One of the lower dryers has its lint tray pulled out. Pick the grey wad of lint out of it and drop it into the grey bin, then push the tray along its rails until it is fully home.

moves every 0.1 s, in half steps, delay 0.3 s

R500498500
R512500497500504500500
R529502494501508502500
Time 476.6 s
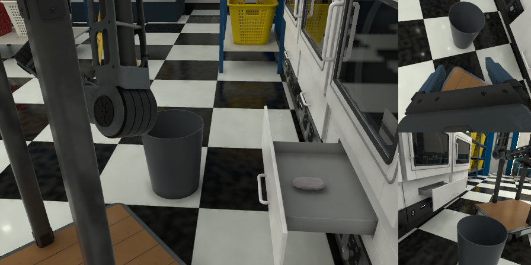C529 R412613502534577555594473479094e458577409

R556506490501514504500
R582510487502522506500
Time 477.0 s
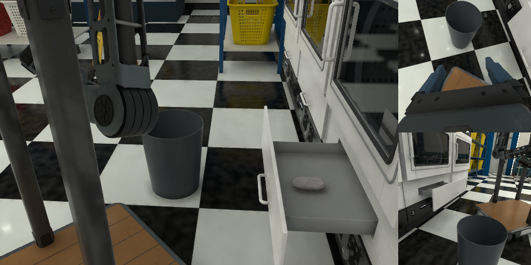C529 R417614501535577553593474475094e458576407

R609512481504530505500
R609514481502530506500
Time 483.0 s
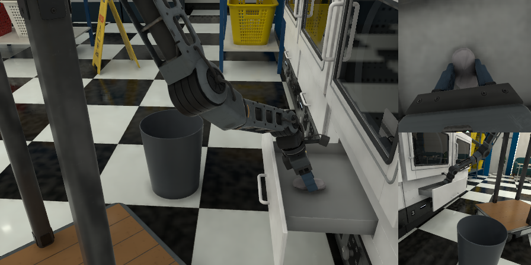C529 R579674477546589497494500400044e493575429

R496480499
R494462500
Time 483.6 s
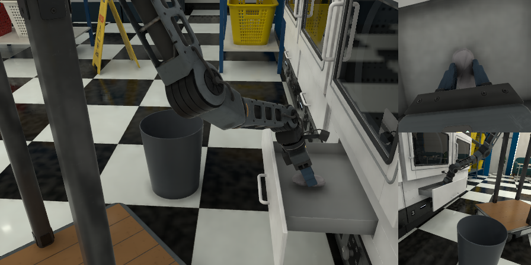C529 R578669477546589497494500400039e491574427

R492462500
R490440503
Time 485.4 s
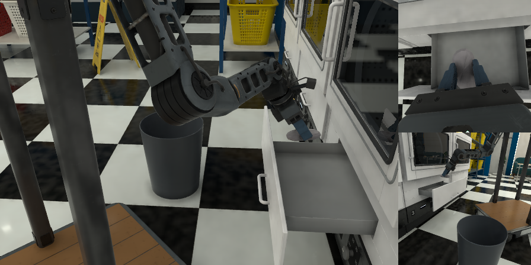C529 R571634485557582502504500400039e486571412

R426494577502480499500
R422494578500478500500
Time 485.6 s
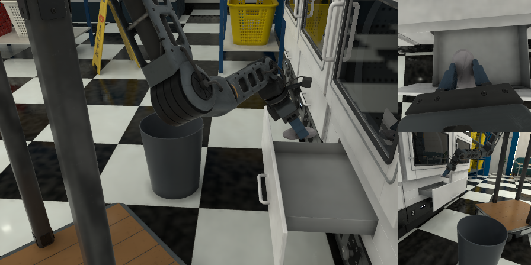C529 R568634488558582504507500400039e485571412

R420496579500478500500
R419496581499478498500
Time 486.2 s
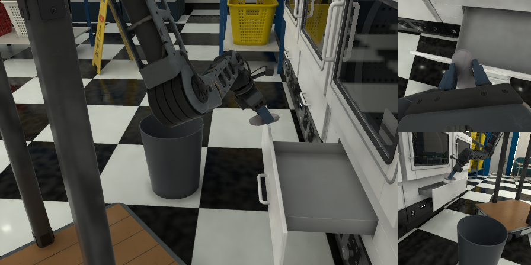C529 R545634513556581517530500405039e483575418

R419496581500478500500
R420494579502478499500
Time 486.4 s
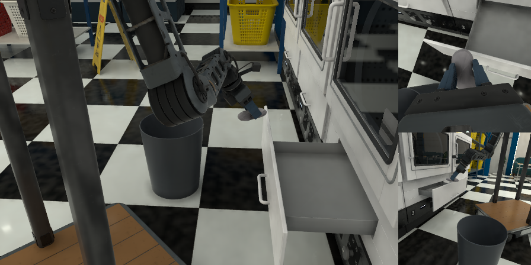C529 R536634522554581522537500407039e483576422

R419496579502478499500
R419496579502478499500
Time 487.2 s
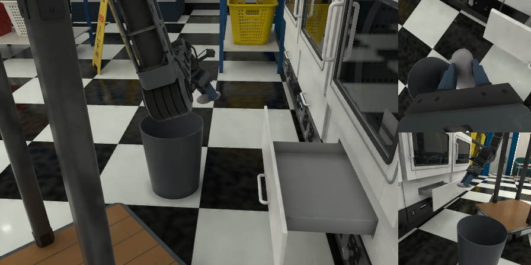C529 R501633557544581539565500424039e475585444

R420496577501478498500
R418494577501478498500
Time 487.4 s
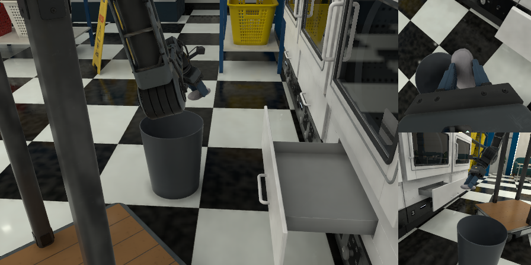C529 R493633565541580543571500430039e470587451

R421494574502478499500
R430494568500480500500
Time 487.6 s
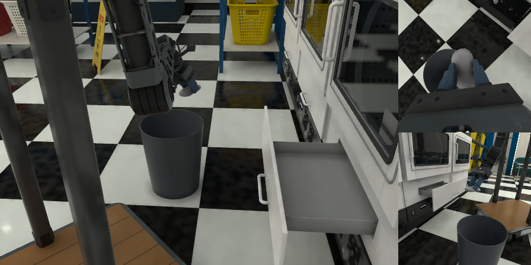C529 R484633574538580546577500436039e462588457

R446494553500486500500e434492546
R462494536502490499500e456492529
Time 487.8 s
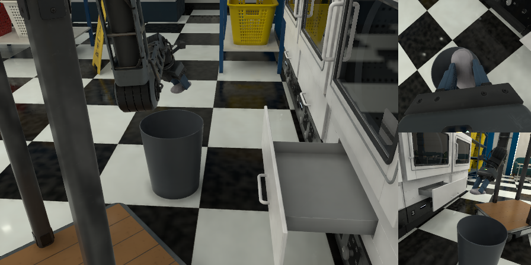C529 R475633583534580549582500443039e452589464

R483494515
R495494504
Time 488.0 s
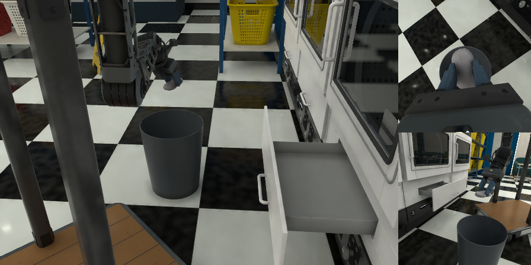C529 R468632590531580551586500449039e443588471

R499496498
hold
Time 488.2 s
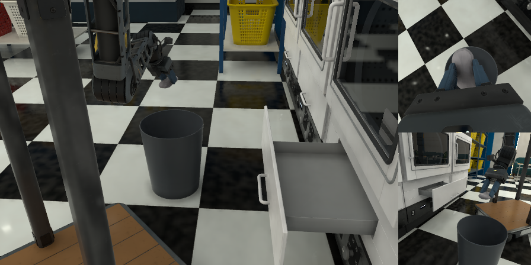C529 R463632595529580553588500453039e438587474

hold
hold
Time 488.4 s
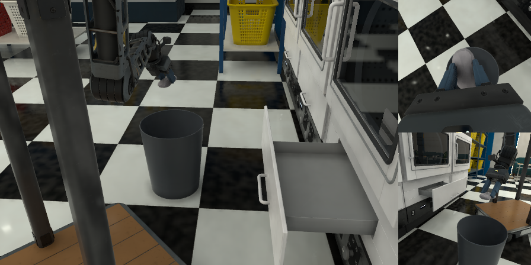C529 R463632595528580553588500453039e437587475

R500496500
hold
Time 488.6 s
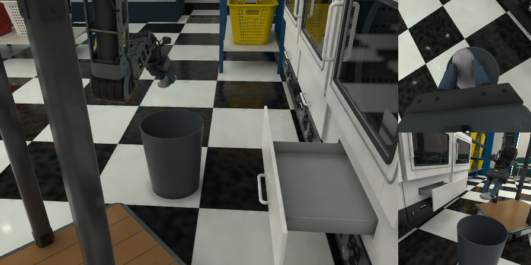C529 R463632595528580553588500453039e437587475

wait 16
R499502498
R499512498e500516500
R499524498e498530501
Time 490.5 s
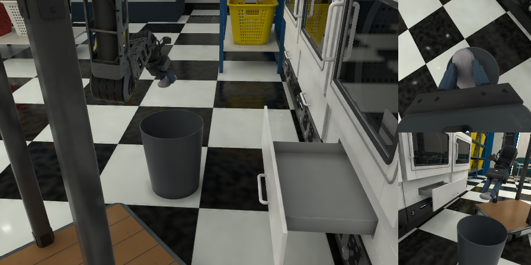C529 R463632595528580553588500453039e437587475

R499534498e498540501
R500540500e500542500
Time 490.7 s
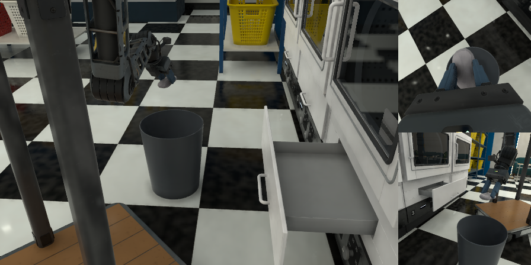C529 R463633595528580553588500453039e437587475

R500550500e502544499
R499548498e502542499
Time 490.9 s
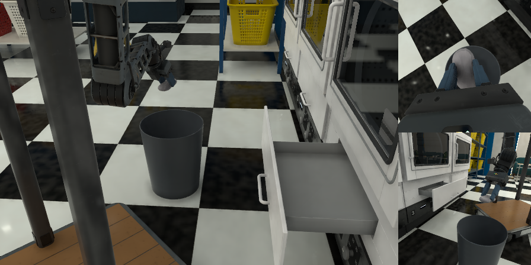C529 R463637595528580553588500453039e437590475

R499540498e500542500
R499538498e500542500
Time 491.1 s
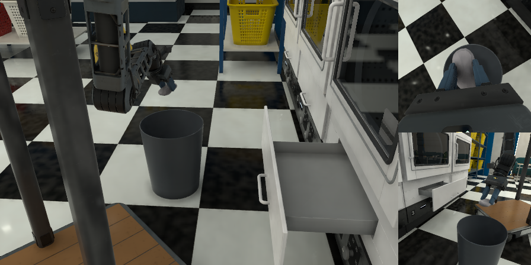C529 R463642595528580553588500453039e437595475

R499536498e500542500
R500536500e500542500
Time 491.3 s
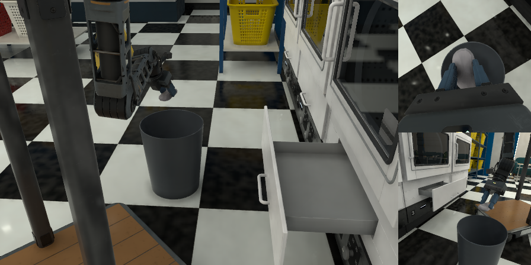C529 R463647595528580553588500453039e437600475

R500538500e501542502
R499540498e500542500
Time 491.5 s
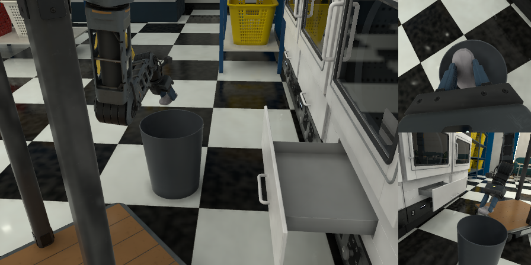C529 R463652595528580553588500453039e437604475

R499538498e500542500
R500536500e500542500
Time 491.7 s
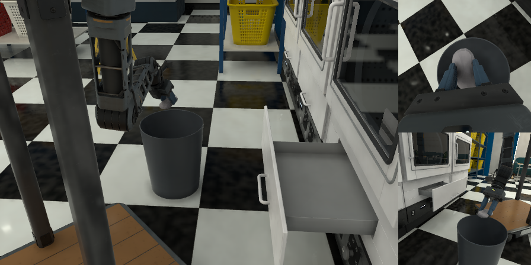C529 R463656595528580553588500453039e437609475

R500536500e500542500
R499538498e500542500
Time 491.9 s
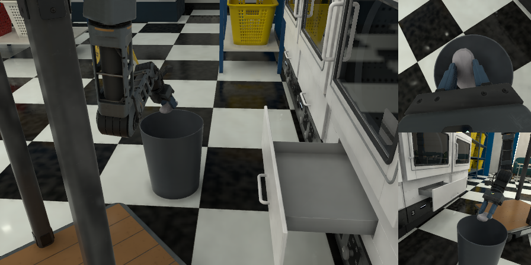C529 R463661595528580553588500453039e437613475

R499538498e500542500
R500538500e500542500
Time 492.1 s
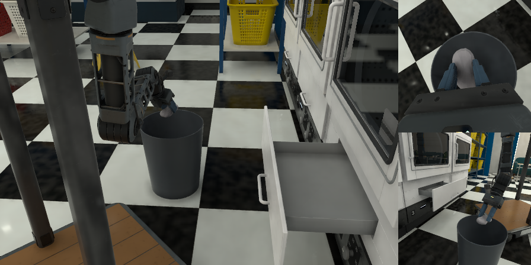C529 R463665595528580553588500453039e437618475

R500536500e498542501
R499532498e498542501
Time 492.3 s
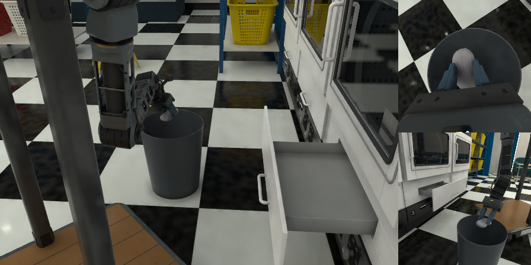C529 R463670595528580553588500453039e437622475

R499522498e498538501
R500510500e500522500
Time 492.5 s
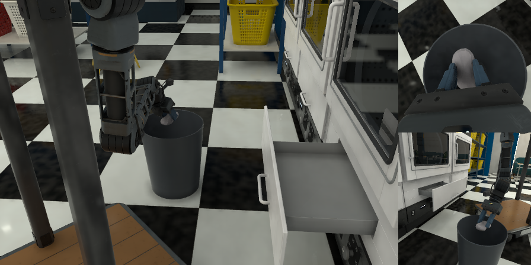C529 R463675595528580553588500453039e437627475

hold
hold
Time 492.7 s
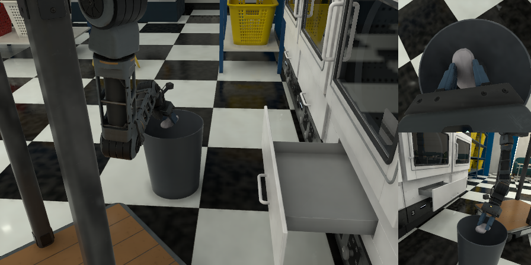C529 R463678595528580553588500453039e437632475

hold
hold
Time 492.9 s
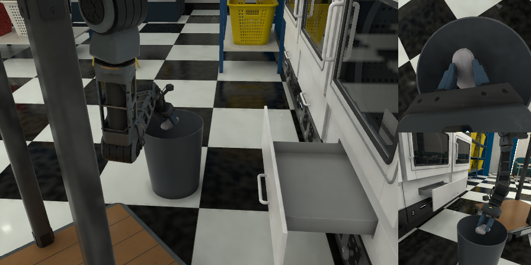C529 R463679595528580553588500453039e437635475

hold
hold
R499498498500500500540
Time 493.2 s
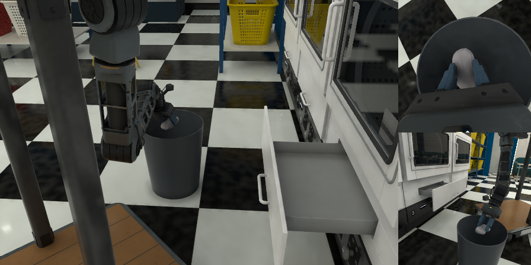C529 R463679595528580553588500453039e437634475

R499496498500500500540
R500496500500500500540
R500496500500500500540
R500498500500500500540
R499498498500500500540
R499496498500500500538
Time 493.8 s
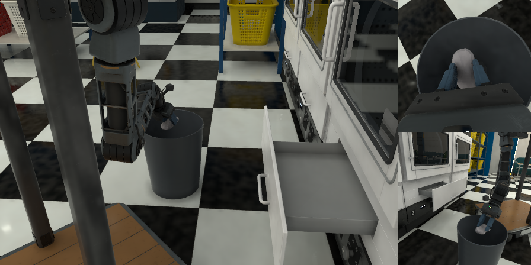C529 R463679595528580553588500453039e437634475

R500496500
hold
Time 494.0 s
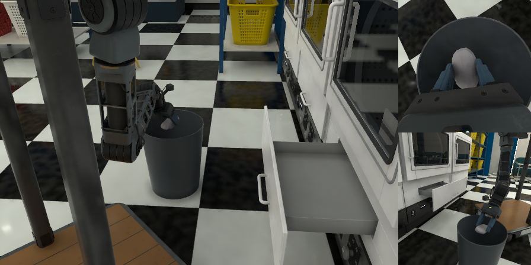C529 R463679595528580553588500453056e437634475

hold
hold
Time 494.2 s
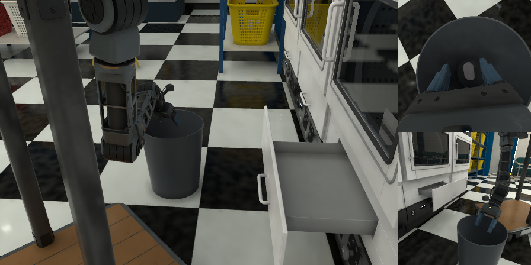C529 R463679595528580553588500453074e437634475

hold
hold
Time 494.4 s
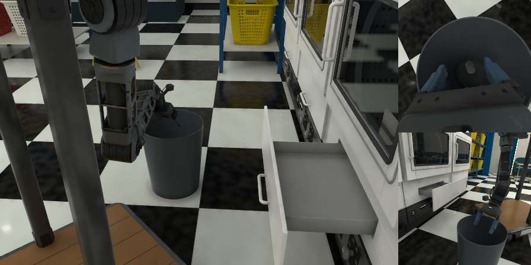C529 R463679595528580553588500453092e437634475

hold
hold
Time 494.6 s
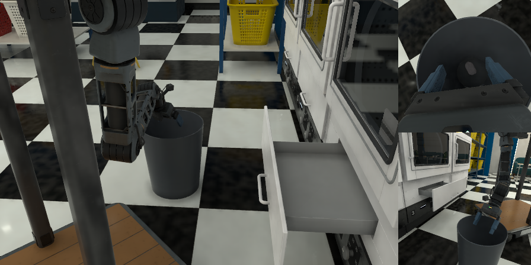C529 R463679595528580553588500453094e437634475

R505484488500502500500
R513470473500508500500
R525456456500514500500
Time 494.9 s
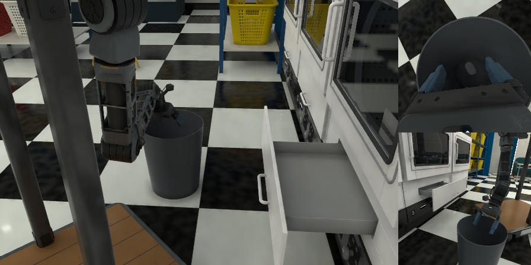C529 R463679595528580553588500453094e437634475

R533446441500518500500
R539444426500522500500
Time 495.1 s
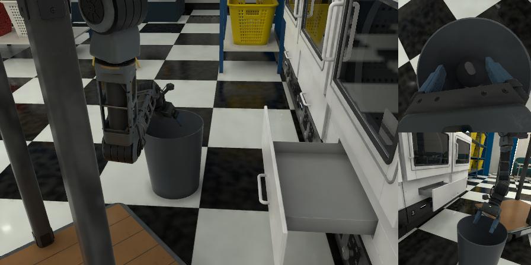C529 R463677594529580553588500452094e438634474

R545450417500524500500
R550462411500526500500e594494444
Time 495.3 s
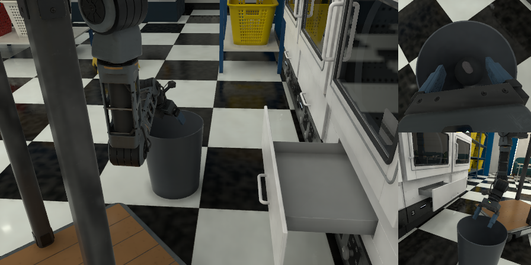C529 R466672588532580551585500447094e442635470

R552476406498530501500e592488443
R551486402498530501500
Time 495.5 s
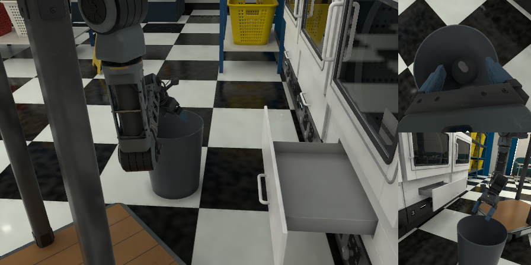C529 R471666580536580548580500440094e451636465

R553492402498530501500
R553496402498530501500
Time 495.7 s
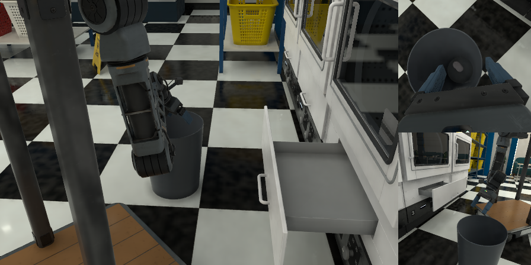C529 R476663570541580545574501432094e461636459

R553496400498530501500
R553496400498530501500e543474432
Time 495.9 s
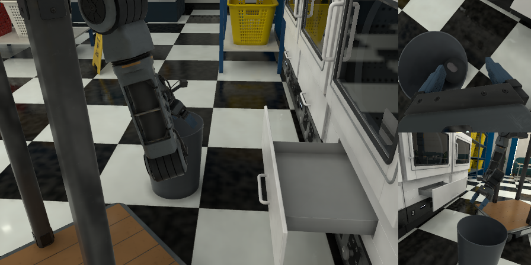C529 R481662560545580540566501425094e470634452

R551496400498530501500e537472433
R551496400498532501500e526472432
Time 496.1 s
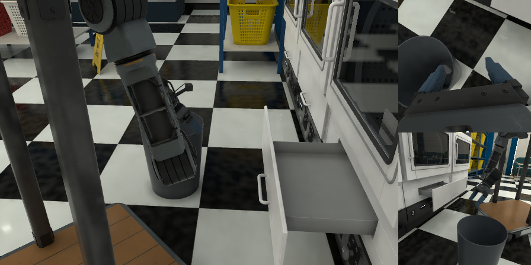C529 R487662549549580535557501418094e477631445

R553496400498532501500
R553496400498530501500
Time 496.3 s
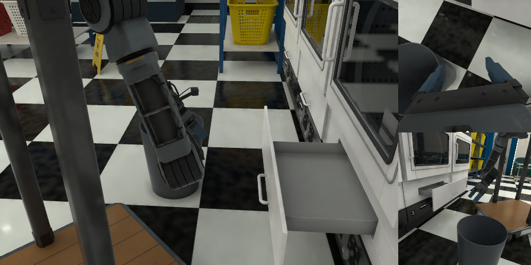C529 R492661539552580529548501412094e481629437

R551496400500530500500
R549496401500530500500
